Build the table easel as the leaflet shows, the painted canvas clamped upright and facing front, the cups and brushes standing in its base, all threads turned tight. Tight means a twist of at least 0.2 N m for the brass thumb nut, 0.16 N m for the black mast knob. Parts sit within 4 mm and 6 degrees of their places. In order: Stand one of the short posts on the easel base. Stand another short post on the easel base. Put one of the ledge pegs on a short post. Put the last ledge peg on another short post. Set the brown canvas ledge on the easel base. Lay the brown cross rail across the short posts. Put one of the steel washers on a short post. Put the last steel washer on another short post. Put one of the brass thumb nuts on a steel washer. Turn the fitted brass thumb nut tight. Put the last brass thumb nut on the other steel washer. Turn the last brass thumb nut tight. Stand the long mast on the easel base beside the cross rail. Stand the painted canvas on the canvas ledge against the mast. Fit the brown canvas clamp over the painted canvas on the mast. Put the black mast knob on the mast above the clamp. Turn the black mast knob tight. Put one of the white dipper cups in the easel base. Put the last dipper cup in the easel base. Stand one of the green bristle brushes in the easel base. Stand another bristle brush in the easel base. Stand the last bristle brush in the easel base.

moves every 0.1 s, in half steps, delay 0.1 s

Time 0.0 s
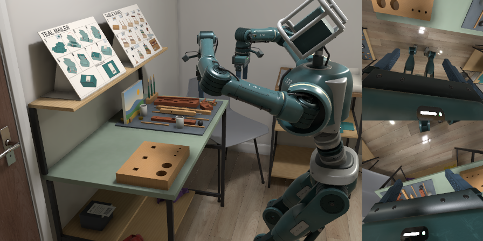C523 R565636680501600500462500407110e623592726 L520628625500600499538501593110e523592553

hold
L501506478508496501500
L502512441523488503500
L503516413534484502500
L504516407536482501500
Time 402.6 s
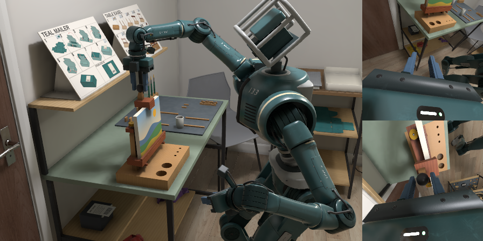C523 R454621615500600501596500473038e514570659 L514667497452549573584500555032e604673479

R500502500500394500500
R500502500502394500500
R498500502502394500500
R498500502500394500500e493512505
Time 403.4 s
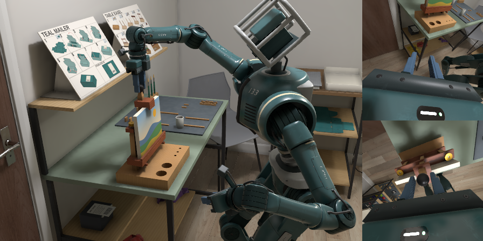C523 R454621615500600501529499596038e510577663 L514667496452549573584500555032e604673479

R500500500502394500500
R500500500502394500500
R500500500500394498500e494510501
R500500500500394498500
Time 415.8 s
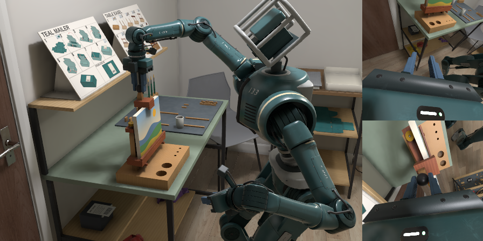C523 R453621615500600501588500453029e515569658 L514667497452549573584500555032e604673479

hold
hold
hold
R500500500500492500500
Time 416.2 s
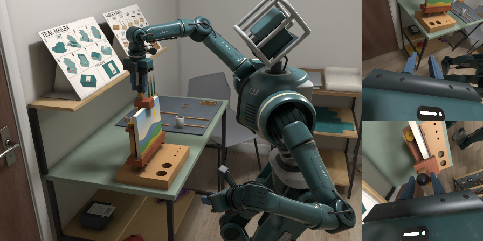C523 R453621615500600501588501453039e515568658 L514667497452549573584500555032e604673479

R500500500500456500500
R500500500502418498500
R500500502502398498500
R498500500500394500500
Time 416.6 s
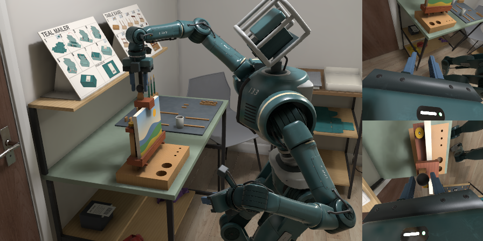C523 R453621615500600502600500491039e514570659 L514667497452549573584500555032e604673479

R500500500500394500500
R500500500500394500500e493512507
R500500500500394500500
R500500500500392500500
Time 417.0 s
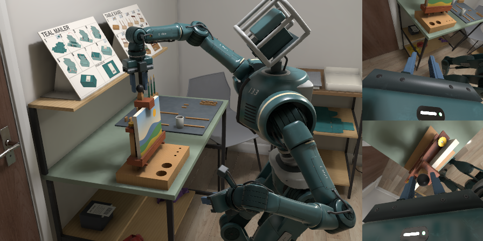C523 R453621615500600501577499564039e512573661 L514667497452549573584500555032e604673479

R500500502502392500500
R500502502502394500500
R500500500500394498500
R500500500500394498500
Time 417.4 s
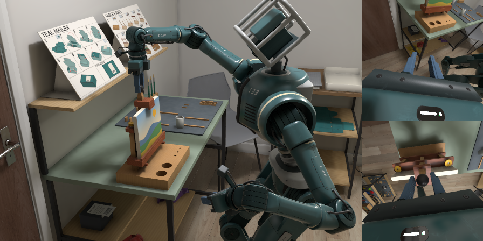C523 R453621615500600502510498600039e510577663 L514667497452549573584500555032e604673479

R500500500500394500500e492510503
R500500500500394500500
R500500500500394500500
R500502500500394500500
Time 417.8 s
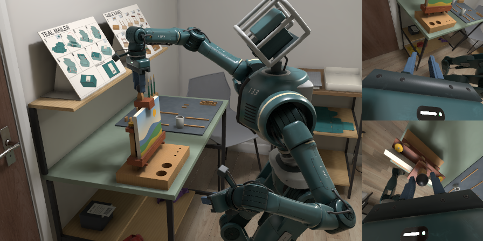C523 R453621615500600501437499578039e508580664 L514667497452549573584500555032e604673479

R500500500502392500500
R500500500502392498500e496508499
R500500500500394498500
R500500500500394500500
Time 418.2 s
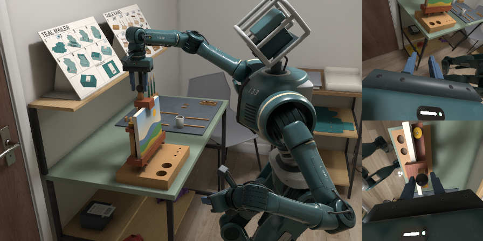C523 R453621615500600502401500510039e507583665 L514667497452549573584500555032e604673479

R500500500500394500500
R500500500500394500500
R500500500502394498500
R500502502502400498500
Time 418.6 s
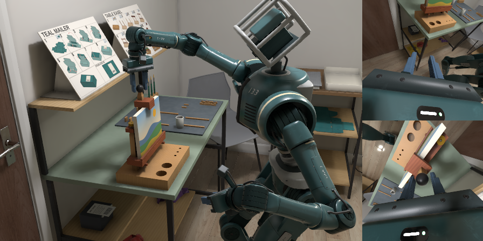C523 R453621615500600501422501438039e505585666 L514667497452549573584500555032e604673479

R500500500500436500500e500500500
R500500500500476500500
hold
hold
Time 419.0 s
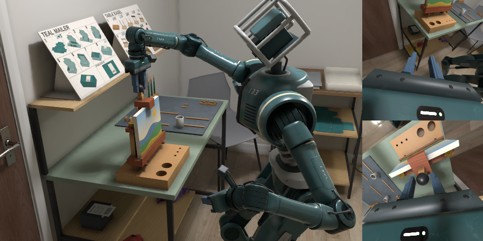C523 R453621615500600502451501413039e505586665 L514667497452549573584500555032e604673479

R500500500500500500461
hold
R500500500
hold
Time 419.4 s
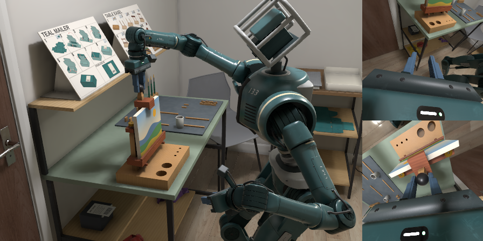C523 R453621615500600502451501413030e505586665 L514667497452549573584500555032e604673479

R500500500500508500500
R500500500500542500500
R500500500500580500500
R500500500500600502500
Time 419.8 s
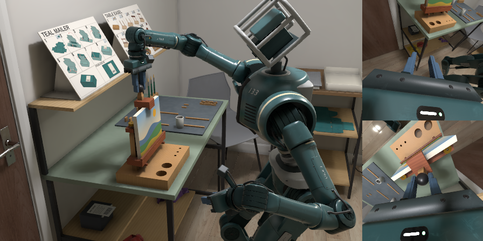C523 R453621615500600502434502425029e505586665 L514667497452549573584500555032e604673479

R500500500500604502500
R498500500498604502500
R498500500498604502500e508484501
R498500498500604502500
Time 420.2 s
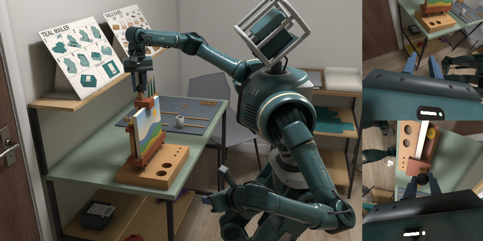C523 R453621615501600501400501490029e506585665 L514667497452549573584500555032e604673479

R498500498500604502500
R498500498501602504500
R498500498501604504500
R498500498501604504500
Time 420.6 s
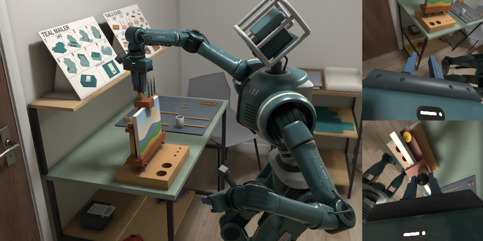C523 R453621615501600501421500561029e507582665 L514667497452549573584500555032e604673479

R498500498500600502500e509482495
R498500500502576502500
R498500500502556502500
R500500500500566502500
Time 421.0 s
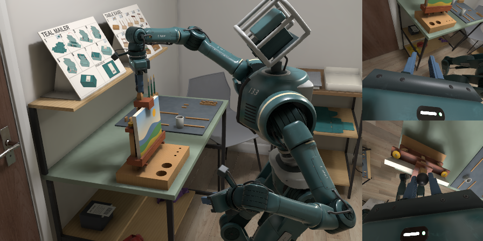C523 R453621615500600501473499596029e509579664 L514667497452549573584500555032e604673479

R500500500500588502500
R500500500500602500500
R498500500500604500500
R498500500500604500500e511480489
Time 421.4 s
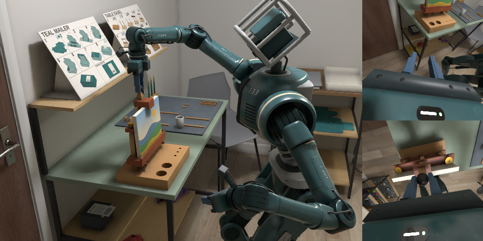C523 R453621615500600501535499594029e510577663 L514667496452549573584500555032e604673479

R500500500500484500500
hold
hold
hold
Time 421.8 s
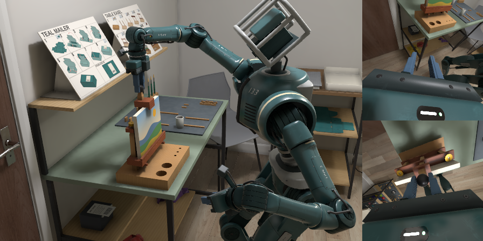C523 R453621615500600501538499593029e511576663 L514667497452549573584500555032e604673479

hold
R500500500500516500500
R500500500500532500500
R500500500500542500500
R500500500500544500500
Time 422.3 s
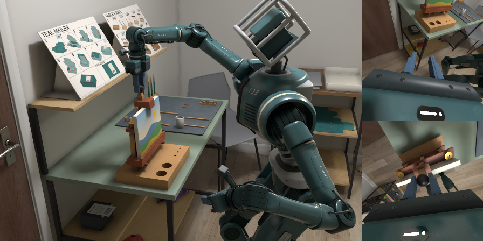C523 R453621615500600501547499588029e511576663 L514667497452549573584500555032e604673479

R500500498500544500500
R500500498500544500500
R500500498500534500500
R500500498500524500500
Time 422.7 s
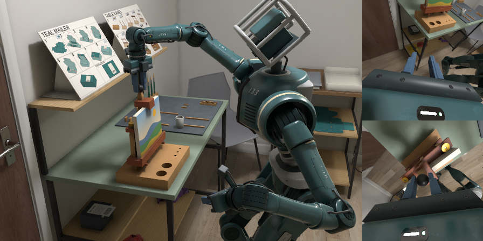C523 R453621616500600502572499570030e511574662 L514667497452549573584500555032e604673479

R498500500500518500500
R500500500500500500500
hold
hold
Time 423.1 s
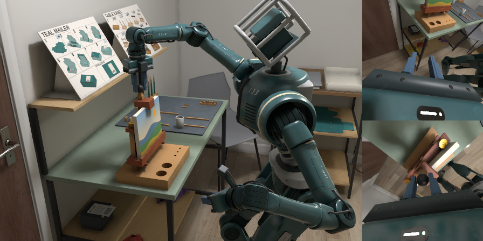C523 R453621615500600502578499563030e512574662 L514667497452549573584500555032e604673479

hold
hold
R500500500500498500517
hold
hold
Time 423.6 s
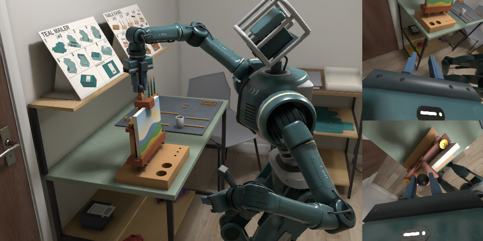C523 R454621615500600502577499564036e512574662 L514667497452549573584500555032e604673479

hold
hold
R500488500
R500472500498500500500
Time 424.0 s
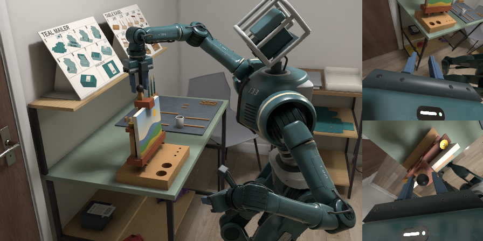C523 R454621615500600502577499564046e512574662 L514667497452549573584500555032e604673479

R500462498
R500460500498500500500
R502472500498500500500
R502488500
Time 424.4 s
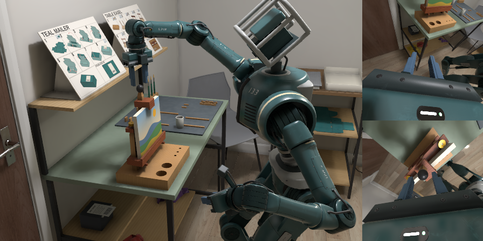C523 R453613615500600500577500564046e512573660 L514667497452549573584500555032e604673479

R500498500
hold
R498500500500500500508
R481502527499492504500
R458504564493480511500
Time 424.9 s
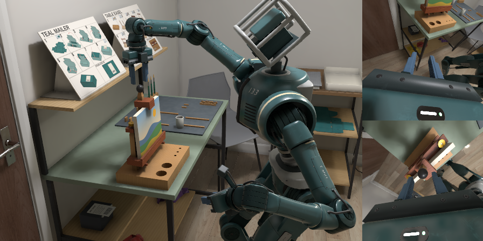C523 R453613615500600500577500564047e512572660 L514667497452549573584500555032e604673479

R459516586492472513500
R475532586493466511500
R494544577495464509500
R503550572495462509500
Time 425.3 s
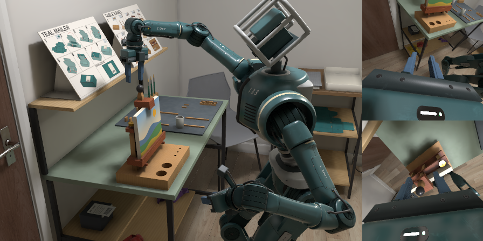C523 R447616631493600495563509577054e514577672 L514667497452549573584500555032e604673479

R508552574495462509500
R510552575495464507500e532532572
R514554573495464507500
R518554572495462509500
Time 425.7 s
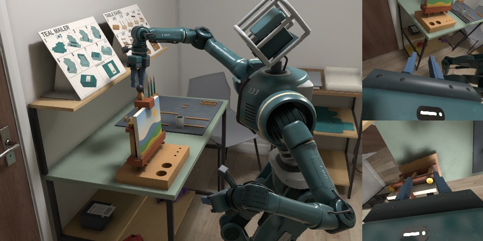C523 R448627646490599488539515591054e519584689 L514667497452549573584500555032e604673479

R520556574497462510500
R522556574497464510500
R524558574495464511500
R528560573496464513500
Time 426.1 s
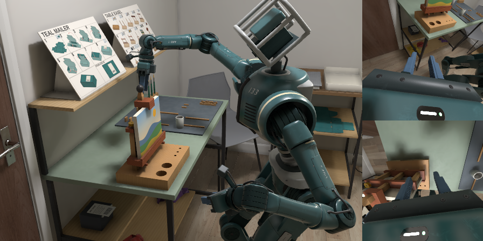C523 R452639662487598482511519597054e528593703 L514667497452549573584500555032e604673479

R532560574498464514500
R536560572500464514500
R538562572500464514500
R542562573500466514500
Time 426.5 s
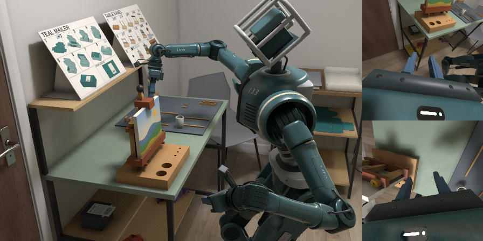C523 R459652677484596476483521596054e540605714 L514667497452549573584500555032e604673479

R548562572500466514500
R552562572502466516500
R556562569502466518500
R559560569504466518500
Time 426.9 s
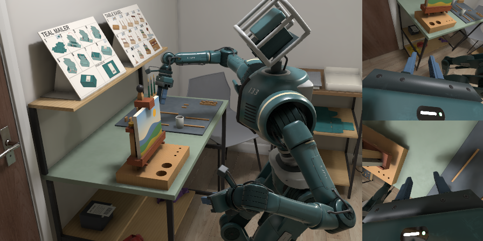C523 R469665692480594471457518588054e555616720 L514667497452549573584500555032e604672479

R563558568506466517500
R567556566506468515500e579546502
R564550558506472515500e572548497
R559540549506476513500
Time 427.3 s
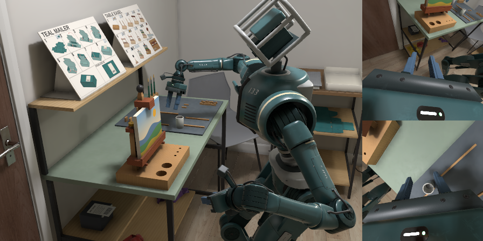C523 R483677707476592469435509576054e572625722 L514667497452549573584500555032e604673479

R545528534505482509500
R529520522503488506500
R516512512503492504500
R509506507
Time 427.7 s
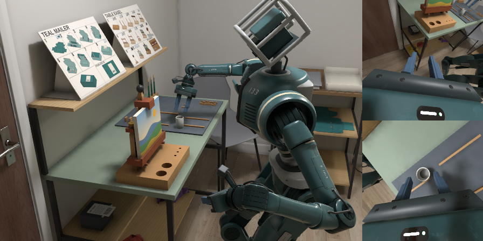C523 R493684714473591468425501566054e582632720 L514667497452549573584500555032e604672479

hold
R500500502
hold
hold
